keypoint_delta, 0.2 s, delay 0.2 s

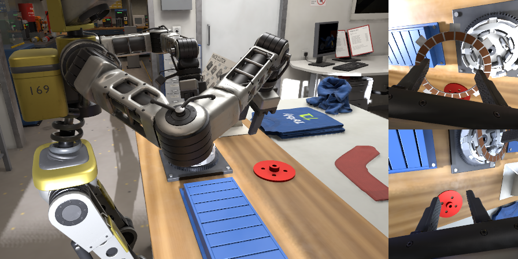R 133 278 730, -13 92 37, -37 -39 84, 46. L -2 307 813, 11 95 -29, 12 27 95, 81. Base. Camera 468, -1 37 93, 100 2 0

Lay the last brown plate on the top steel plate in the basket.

R555549576525500443512533447 L503526520467490565493534547 B500500500
